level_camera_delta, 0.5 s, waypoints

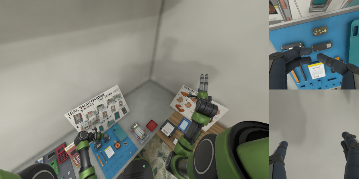R 470 433 457, 34 -20 92, -34 -94 -8, 126, tips 0 -75 146, 12 74 147, -12 74 147. L -285 901 214, 8 100 5, 90 -9 42, 10, tips 0 14 129, 12 -13 131, -12 -12 130. Base. Camera 1707, 0 73 68, 100 0 0

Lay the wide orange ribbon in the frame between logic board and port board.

R500499498t500500500i500500500m500500500 L500500499500500500501t500500500i500500500m500500500 B449440593
